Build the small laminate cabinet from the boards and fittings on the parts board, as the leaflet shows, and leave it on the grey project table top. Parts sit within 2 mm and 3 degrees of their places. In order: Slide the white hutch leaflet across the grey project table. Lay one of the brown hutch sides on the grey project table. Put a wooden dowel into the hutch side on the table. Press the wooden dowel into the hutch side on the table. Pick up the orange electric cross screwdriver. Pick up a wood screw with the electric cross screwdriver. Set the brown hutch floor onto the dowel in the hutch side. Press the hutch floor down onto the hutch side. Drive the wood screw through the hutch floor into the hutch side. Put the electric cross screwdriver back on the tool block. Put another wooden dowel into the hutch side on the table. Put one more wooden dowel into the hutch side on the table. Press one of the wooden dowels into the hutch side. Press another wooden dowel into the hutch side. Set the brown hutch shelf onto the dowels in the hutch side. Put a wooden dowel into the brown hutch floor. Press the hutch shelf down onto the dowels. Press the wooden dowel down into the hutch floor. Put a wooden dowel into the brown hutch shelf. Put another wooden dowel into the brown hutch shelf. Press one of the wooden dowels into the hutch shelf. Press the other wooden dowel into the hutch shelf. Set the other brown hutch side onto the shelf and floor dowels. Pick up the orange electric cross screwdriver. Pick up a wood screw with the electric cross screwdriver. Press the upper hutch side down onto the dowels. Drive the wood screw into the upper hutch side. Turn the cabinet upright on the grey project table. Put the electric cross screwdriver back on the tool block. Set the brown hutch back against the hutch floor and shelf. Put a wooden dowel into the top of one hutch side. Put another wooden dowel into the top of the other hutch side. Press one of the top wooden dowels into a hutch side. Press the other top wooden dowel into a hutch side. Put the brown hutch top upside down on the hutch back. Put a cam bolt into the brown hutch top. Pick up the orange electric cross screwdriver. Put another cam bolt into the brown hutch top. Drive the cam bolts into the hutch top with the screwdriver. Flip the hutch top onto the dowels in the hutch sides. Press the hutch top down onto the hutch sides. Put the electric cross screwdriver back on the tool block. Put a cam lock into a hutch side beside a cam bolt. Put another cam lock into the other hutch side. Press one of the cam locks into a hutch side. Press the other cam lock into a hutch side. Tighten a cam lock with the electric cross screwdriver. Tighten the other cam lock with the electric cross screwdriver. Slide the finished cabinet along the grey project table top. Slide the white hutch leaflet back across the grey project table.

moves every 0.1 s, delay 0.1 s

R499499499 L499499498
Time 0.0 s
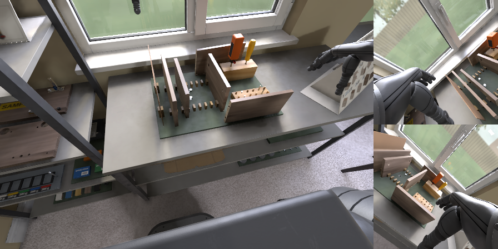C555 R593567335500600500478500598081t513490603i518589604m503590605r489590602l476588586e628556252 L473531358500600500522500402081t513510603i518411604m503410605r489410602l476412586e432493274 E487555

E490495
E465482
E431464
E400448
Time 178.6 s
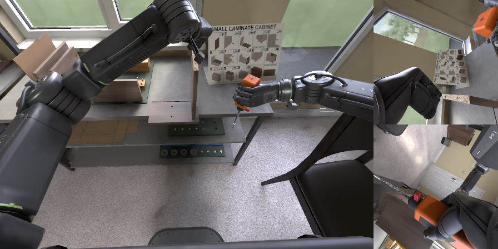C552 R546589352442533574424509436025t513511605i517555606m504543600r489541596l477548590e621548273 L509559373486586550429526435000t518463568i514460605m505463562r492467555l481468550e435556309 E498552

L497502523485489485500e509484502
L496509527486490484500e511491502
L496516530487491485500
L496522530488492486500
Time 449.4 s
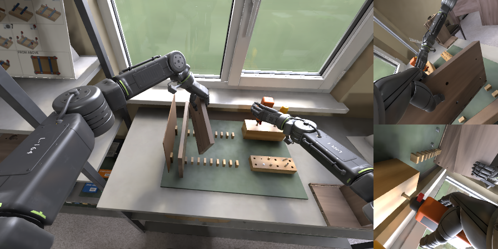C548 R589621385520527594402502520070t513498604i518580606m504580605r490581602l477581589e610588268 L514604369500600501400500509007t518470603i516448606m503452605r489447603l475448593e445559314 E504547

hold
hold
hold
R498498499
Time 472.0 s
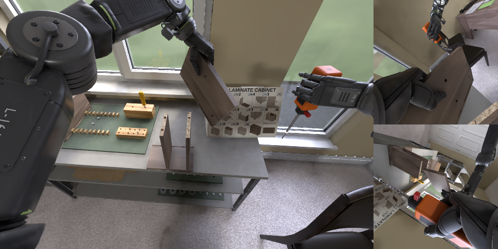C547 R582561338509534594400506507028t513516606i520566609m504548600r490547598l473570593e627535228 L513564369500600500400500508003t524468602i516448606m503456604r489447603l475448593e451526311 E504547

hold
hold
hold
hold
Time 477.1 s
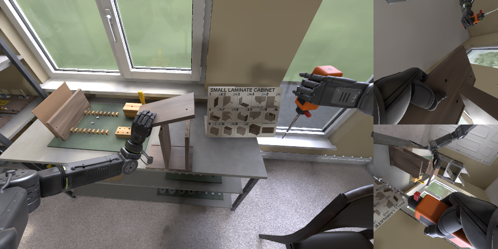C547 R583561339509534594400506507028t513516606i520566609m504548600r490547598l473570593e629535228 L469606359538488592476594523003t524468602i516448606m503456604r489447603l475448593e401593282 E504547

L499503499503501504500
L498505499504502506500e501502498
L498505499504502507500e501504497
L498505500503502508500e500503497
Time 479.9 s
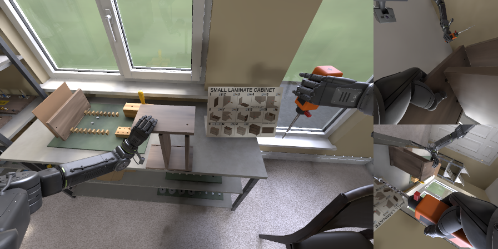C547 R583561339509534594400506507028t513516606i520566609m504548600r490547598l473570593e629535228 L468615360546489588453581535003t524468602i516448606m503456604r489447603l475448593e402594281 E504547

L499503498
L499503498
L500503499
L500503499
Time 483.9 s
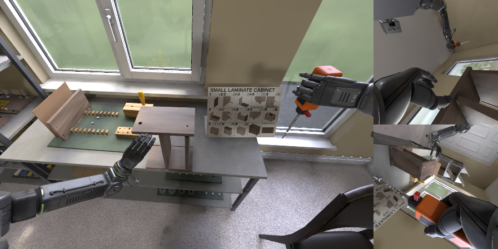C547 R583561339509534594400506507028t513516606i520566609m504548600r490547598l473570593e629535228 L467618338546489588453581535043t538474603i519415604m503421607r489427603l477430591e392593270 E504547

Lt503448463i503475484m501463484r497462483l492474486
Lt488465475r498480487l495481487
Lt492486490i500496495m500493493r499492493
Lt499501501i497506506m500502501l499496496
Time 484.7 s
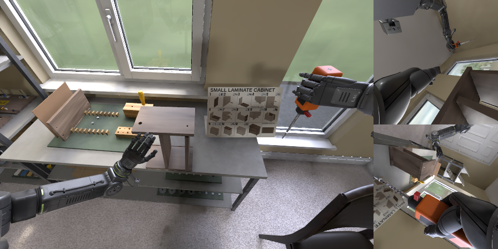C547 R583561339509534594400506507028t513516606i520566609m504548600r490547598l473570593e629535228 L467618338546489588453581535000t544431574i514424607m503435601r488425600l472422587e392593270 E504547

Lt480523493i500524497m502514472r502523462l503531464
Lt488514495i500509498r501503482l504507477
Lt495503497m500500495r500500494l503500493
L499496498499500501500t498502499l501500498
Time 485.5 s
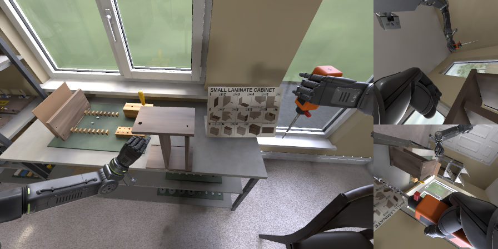C547 R583561339509534594400506507028t513516606i520566609m504548600r490547598l473570593e629535228 L467610337549498587451582530000t518463567i514460604m505463562r492466556l481468551e388588268 E504547

L502457492479510508500
L502464497479509508500
L503471501479507508500
L503475503479506508500
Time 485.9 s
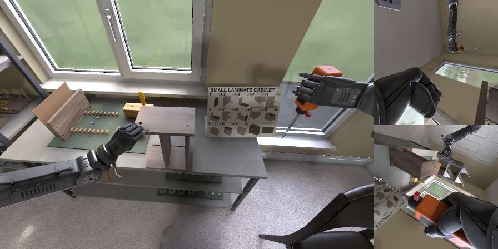C547 R583561339509534594400506507028t513516606i520566609m504548600r490547598l473570593e629536228 L468597335557523579446583515000t518463568i514460604m505463562r492466556l481468551e379573263 E504547

L503478505478504508500
L503481506478502508500
L504484507478501509500
L504486509478499509500
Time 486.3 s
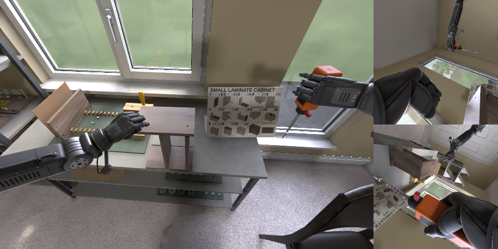C547 R583561339509534594400506507028t513516606i520566609m504548600r490547598l473570593e629535228 L470591336557547567439579497000t518463568i514460604m505463562r492466556l481468551e377565261 E504547

L504488511478497509500
L505490512479496508500
L505493513479494508500
L505495514480492508500
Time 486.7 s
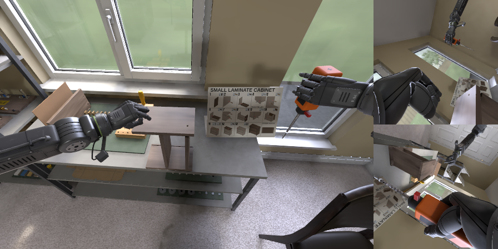C547 R583561339509534594400506507028t513516606i520566609m504548600r490547598l473570593e629535228 L471588340550568554432569476000t518463568i514460604m505463562r492466556l481468551e377561264 E504547

L505499515480491509500
L505501516480489509500
L505504517481488508500e514498528
L505506519482486508500
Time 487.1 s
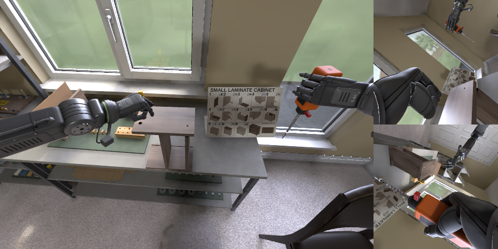C547 R583561339509534594400506507028t513516606i520566609m504548600r490547598l473570593e629535228 L473589345537583540429554454000t518463568i514460604m505463562r492466556l481468551e380559271 E504547

L506509520484485507500
L506513522485483507500
L507520525486482507500
L506527528487482507500
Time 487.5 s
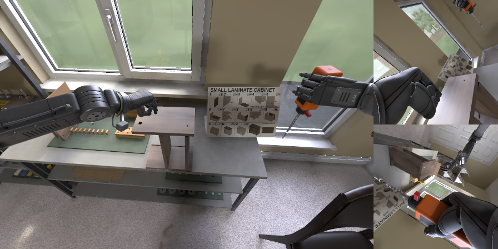C547 R583561339509534594400506507028t513516606i520566609m504548600r490547598l473570593e629535228 L474593352524593529435537433000t518463568i514460604m505463562r492466556l481468551e385559281 E504547

L506532529489483506500
L505534527492485505500
L504530521494488504500
L502523515496492503500
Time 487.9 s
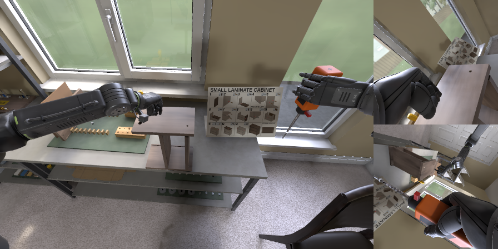C547 R583561339509534594400506507028t513516606i520566609m504548600r490547598l473570593e629535228 L476603361513597519447524418000t518463568i514460604m505463562r492466556l481468551e394562291 E504547

L501514508498495502500
L500507504
hold
hold
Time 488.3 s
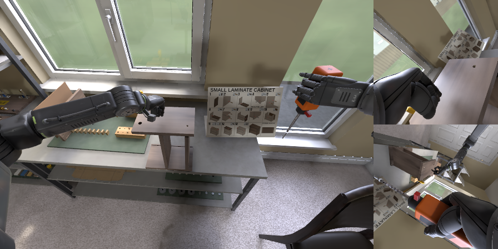C547 R583561339509534594400506507028t513516606i520566609m504548600r490547598l473570593e629535228 L476608365510598517452520415000t518463568i514460604m505463562r492466556l481468551e398565294 E504547

hold
L499504500
L499509501
L499512500
L499512500
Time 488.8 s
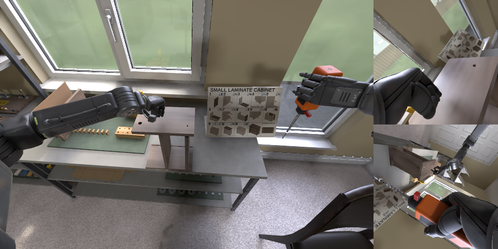C547 R583561339509534594400506507028t513516606i520566609m504548600r490547598l473570593e629535228 L476609365510598518452520415000t518463568i514460604m505463562r492466556l481468551e398566294 E504547

L499512499
L499511499e502502501
L499511498
L498513498i499497501
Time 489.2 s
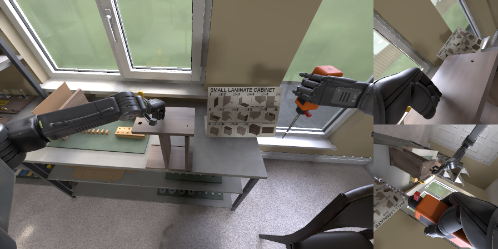C547 R583561339509534594400506507028t513516606i520566609m504548600r490547598l473570593e629535228 L476613365510598518452521415000t518463568i515460604m505463562r492466556l481468551e399568294 E504547

L498516498
L499519499499499501500
L499522500
L499524500i500498501
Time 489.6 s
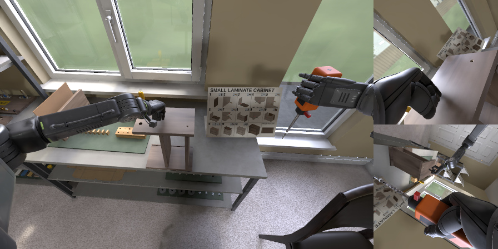C547 R583561339509534594400506507028t513516606i520566609m504548600r490547598l473570593e629536230 L476614366511598519452522415000t518463568i514459605m505463562r492466556l481468551e399568296 E504547

L499524499i500498501
Li500499500
L499523500i500501499
hold
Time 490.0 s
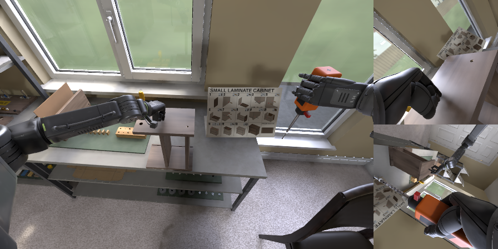C547 R583561339509534594400506507028t513516606i520566609m504548600r490547598l473570593e629536231 L476615367511597520453523415000t518463568i514459605m505463562r492466556l481468551e399569296 E504547

L499523501i501504499
Li500503500
Li500503499
Li500501499
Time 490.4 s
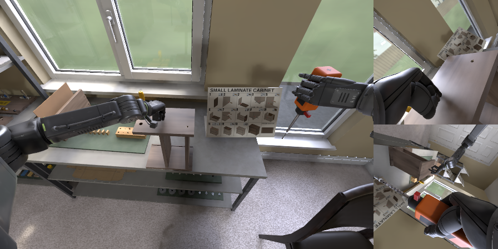C547 R583561339509534594400506507028t513516606i520566609m504548600r490547598l473570593e629536230 L476615367511597520453523415000t518463568i515460604m505463562r492466556l481468551e399569296 E504547

Li500502499
hold
L499512499
L499495499
L506484501
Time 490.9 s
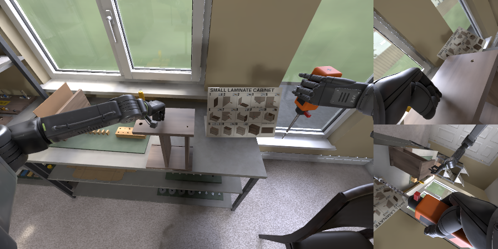C547 R583561339509534594400506507028t513516606i520566609m504548600r490547598l473570593e629536230 L476615367510598520453522415000t518463568i515461604m505463562r492466556l481468551e399569296 E504547

L520478504
L535478506i500498501
L547486508i499497501e537497527
L550493510500501500500i499497501e541499527
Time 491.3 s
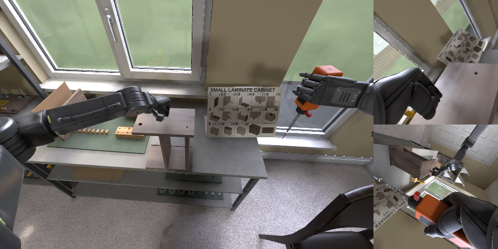C547 R583561338509534594400506507028t513516606i520566609m504548600r490547598l473570593e629535228 L484609367509598518452520414000t518463568i515462604m505463562r492466556l481468551e403567297 E504547

L547497511e539500523
L538499510e534501518
L527499507
L517499503
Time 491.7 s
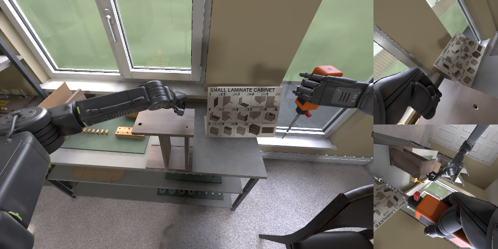C547 R583561339509534594400506507028t513516606i520566609m504548600r490547598l473570593e629535228 L498608371509598517452519415000t518463568i515461604m505463562r492466556l481468551e415567306 E504547

L509499500
hold
hold
hold
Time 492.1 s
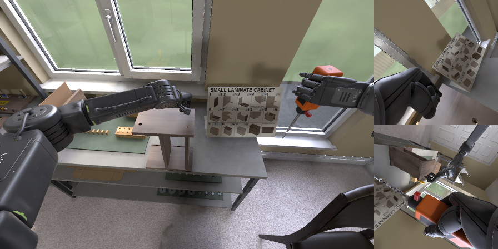C547 R583561339509534594400506507028t513516606i520566609m504548600r490547598l473570593e629535228 L502608372509598517452520415000t518463568i515461604m505463562r492466556l481468551e420567308 E504547

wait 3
L498500499
hold
hold
L497505499
L496510499501500499500
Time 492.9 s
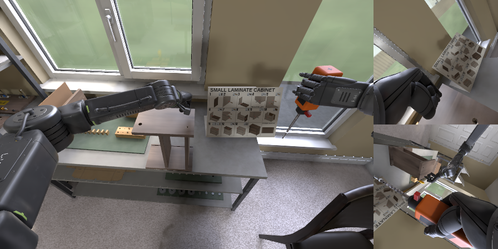C547 R583561339509534594400506507028t513516606i520566609m504548600r490547598l473570593e629535228 L502609372509598517452520415000t518463568i515461604m505463562r492466556l481468551e420567308 E504547

L496513499
L497513498
L498512498
L499511499
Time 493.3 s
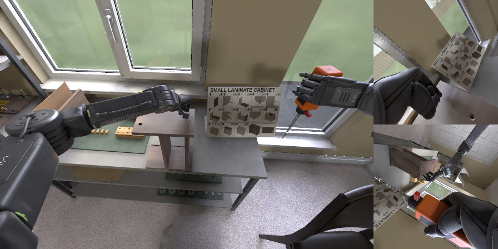C547 R583561339509534594400506507028t513516606i520566609m504548600r490547598l473570593e629535228 L501613372510598518452521415000t518463568i515461604m505463562r492466556l481468551e419569307 E504547

L499511499
L499511499
L498514498
L498517499i500498501
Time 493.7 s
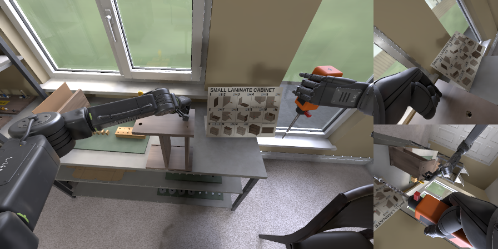C547 R583561339509534594400506507028t513516606i520566609m504548600r490547598l473570593e629535229 L502615373511598519452522415000t518463568i515461604m505463562r492466556l481468551e420571307 E504547

hold
hold
L499517500498500501500
hold
hold
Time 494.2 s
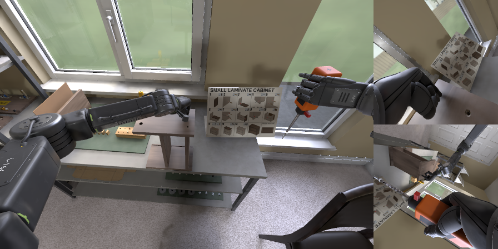C547 R583561339509534594400506507028t513516606i520566609m504548600r490547598l473570593e629536230 L502615373512597520452523415000t518463568i515460605m505463562r492466556l481468551e420572308 E504547

L498504500
L498492500
L499485501
L499481500i500501500
L499483497e499489502
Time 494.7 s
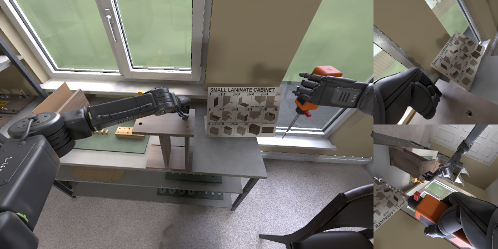C547 R583561339509534594400506507028t513516606i520566609m504548600r490547598l473570593e629536228 L501613372511598518452521415000t518463568i515459605m505463562r492466556l481468551e419571307 E504547

hold
L499494497
hold
hold
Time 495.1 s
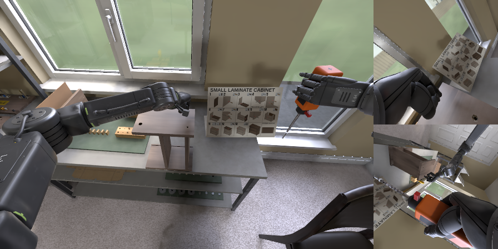C547 R583561338509534594400506507028t513516606i520566609m504548600r490547598l473570593e629535228 L501609372510598518452521415000t518463568i515460604m505463562r492466556l481468551e419568307 E504547

hold
hold
L498499498
hold
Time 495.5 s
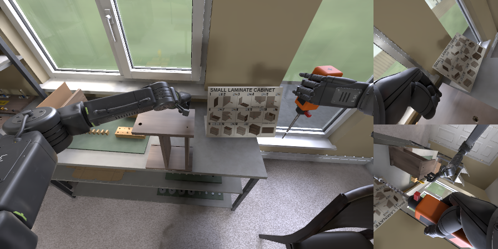C547 R583561338509534594400506507028t513516606i520566609m504548600r490547598l473570593e629535228 L501609372510598518452521415000t518463568i515460604m505463562r492466556l481468551e419568307 E504547

L496500498
L483500494
L467500489
L455500485
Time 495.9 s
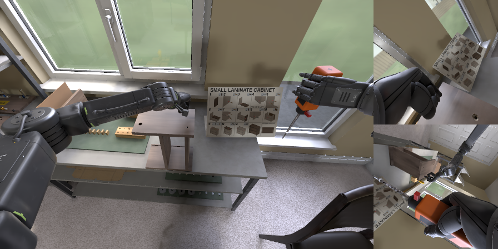C547 R583561339509534594400506507028t513516606i520566609m504548600r490547598l473570593e629535228 L500609372510598518452521415000t518463568i515460604m505463562r492466556l481468551e418568307 E504547

L450501484
L453500485
L459501487499500501500e470492480
L470500490
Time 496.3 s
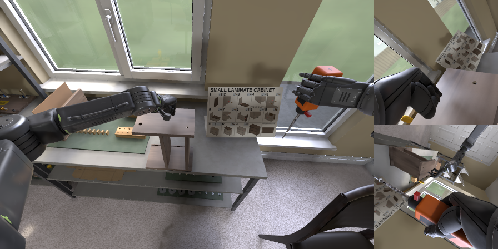C547 R583561339509534594400506507028t513516606i520566609m504548600r490547598l473570593e629535228 L486610367511598518452521415000t518463568i515460604m505463562r492466556l481468551e405568299 E504547

L478500493
L487500496
L492500497
hold
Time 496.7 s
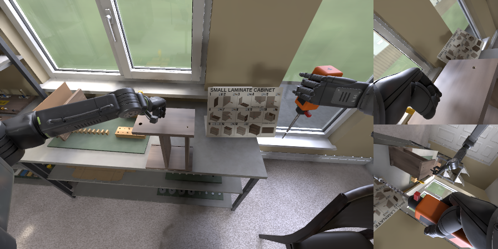C547 R583561339509534594400506507028t513516606i520566609m504548600r490547598l473570593e629535228 L477610365510598517452520415000t518463568i515460604m505463562r492466556l481468551e399565295 E504547

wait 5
L500499499
hold
hold
hold
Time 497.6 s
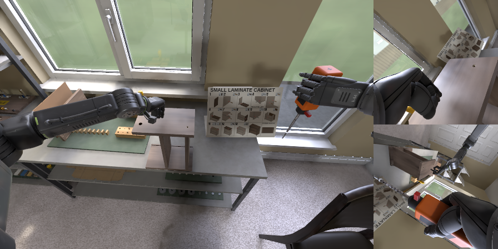C547 R583561339509534594400506507028t513516606i520566609m504548600r490547598l473570593e629535228 L477610365510598517452520415000t518463568i515460604m505463562r492466556l481468551e398565295 E504547

L499503500
L499507500
L499510500
L499511499
L499512499
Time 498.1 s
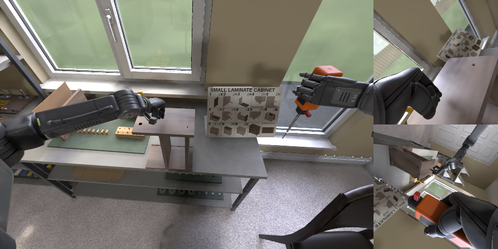C547 R583561339509534594400506507028t513516606i520566609m504548600r490547598l473570593e629535228 L477612365510598517452520415000t518463568i515460604m505463562r492466556l481468551e399566295 E504547

L499512499
L499511499
L499513498
L499516499500499500500
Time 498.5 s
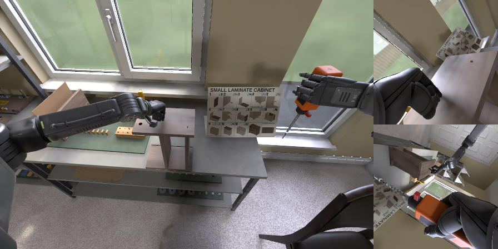C547 R583561339509534594400506507028t513516606i520566609m504548600r490547598l473570593e629535228 L477615365510598518452520415000t518463568i515461604m505463562r492466556l481468551e399568295 E504547

L499520499i500498501
hold
hold
L499520500
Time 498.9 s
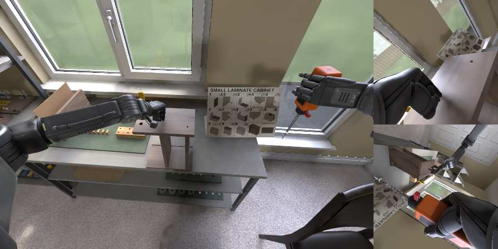C547 R583561339509534594400506507028t513516606i520566609m504548600r490547598l473570593e629536230 L477615367511597520452523415000t518463568i514460605m505463562r492466556l481468551e399569296 E504547

Li500499500
hold
hold
L499503500i499497501
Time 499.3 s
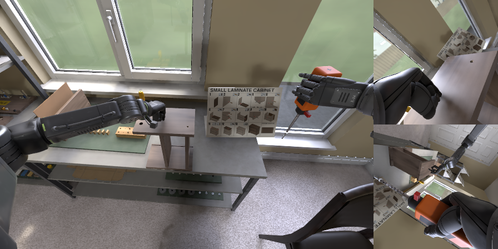C547 R583561339509534594400506507028t513516606i520566609m504548600r490547598l473570593e629536230 L477615367511597520453523415000t518463568i514460605m505463562r492466556l481468551e399569296 E504547

L501489501i499496501
L515484505i499497501
L530482509i500501500e524492521
L544487508i501504499
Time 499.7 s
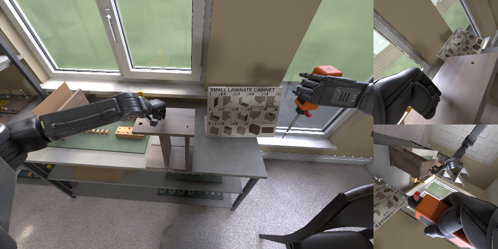C547 R583561339509534594400506507028t513516606i520566609m504548600r490547598l473570593e629535228 L478613366510598518452521414000t518463568i514456605m505463562r492466556l481468551e400568295 E504547

L549492509i501503499
L547497509
L541499510
L531500508
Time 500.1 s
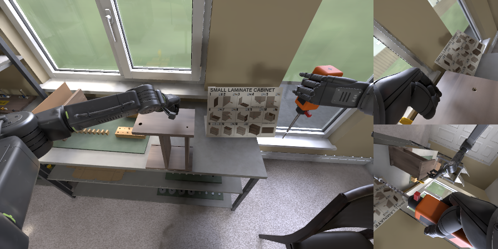C547 R583561339509534594400506507028t513516606i520566609m504548600r490547598l473570593e629535228 L493610369510598517452520414000t518463568i515460605m505463562r492466556l481468551e411567304 E504547

L521499505i500501500
L512499502
Li499500500
hold
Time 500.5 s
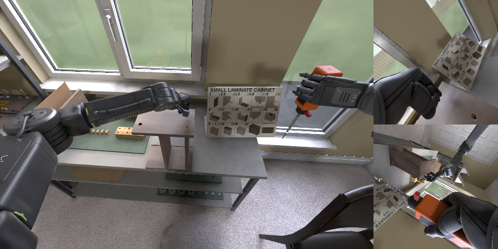C547 R583561338509534594400506507028t513516606i520566609m504548600r490547598l473570593e629535228 L501610372510598517452520414000t518463568i515460605m505463562r492466556l481468551e419568307 E504547

hold
L499500499
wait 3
L498503499500501500500
L497507500
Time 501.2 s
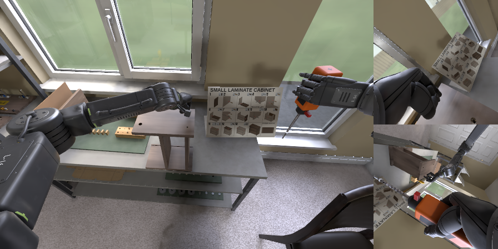C547 R583561339509534594400506507028t513516606i520566609m504548600r490547598l473570593e629535228 L502610372510598518452520414000t518463568i514460605m505463562r492466556l481468551e420569307 E504547

L497511500
L498512499
L499512499
L499512498
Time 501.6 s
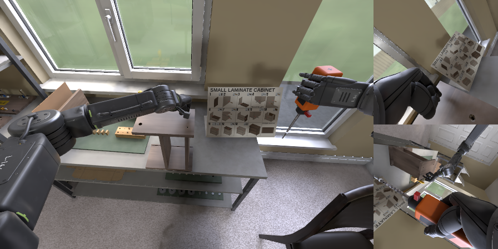C547 R583561339509534594400506507028t513516606i520566609m504548600r490547598l473570593e629535228 L502613372510598518452520415000t518463568i514460605m505463562r492466556l481468551e420570307 E504547

L499512498e502503500
L499513498499500500500
L499514499
Li500501500
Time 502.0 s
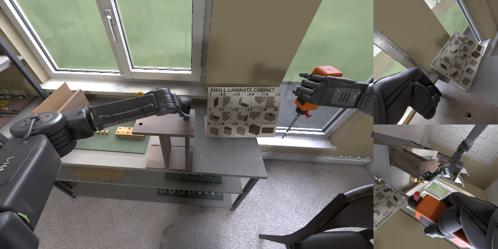C547 R583561339509534594400506507028t513516606i520566609m504548600r490547598l473570593e629536229 L502615373510598518452521415000t518463568i514459605m505463562r492466556l481468551e420571308 E504547

hold
hold
Li500502499
hold
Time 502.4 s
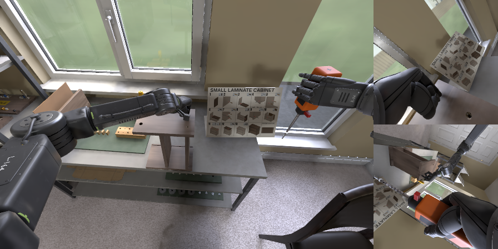C547 R583561339509534594400506507028t513516606i520566609m504548600r490547598l473570593e629536230 L502615373511598518452521415000t518463568i514459605m505463562r492466556l481468551e421571308 E504547

hold
L499503499i500501500
L498493498i500499500
L499488499i500501500
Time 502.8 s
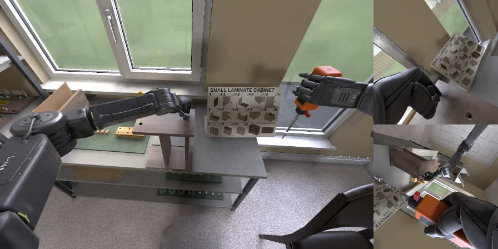C547 R583561339509534594400506507028t513516606i520566609m504548600r490547598l473570593e629536229 L502615373510598518452521415000t518463568i514459605m505463562r492466556l481468551e421571308 E504547

L499484499i500502499
L499485497i500499500
Li500499500
Li500500501
